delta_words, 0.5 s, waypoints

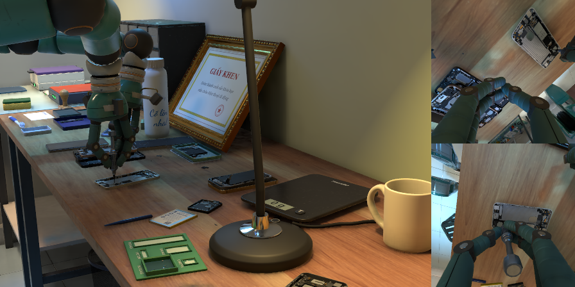R -226 334 1195, 0 100 0, 69 0 72, 4, tips 0 -10 145, 12 9 146, -12 13 145. L -231 335 1342, -20 95 -23, -33 -29 -90, 0, tips 0 6 145, 12 -4 146, -12 -3 146. Base. Camera 391, -1 25 97, 100 2 0

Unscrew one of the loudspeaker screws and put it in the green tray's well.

R down 2 close 4t500521489i500490496m500478489 L right 0t500498499i500502499m500502500 B500500500
